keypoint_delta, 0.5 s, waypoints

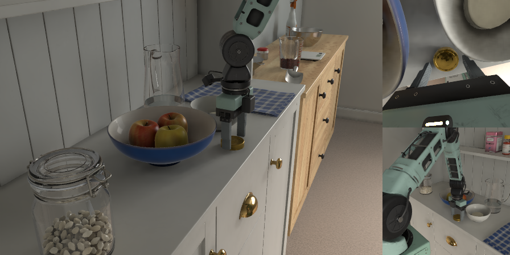R 99 412 893, 0 100 0, 51 0 86, 76. Camera 434, -1 39 92, 100 2 0

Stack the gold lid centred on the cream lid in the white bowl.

R500503500509500517489500484
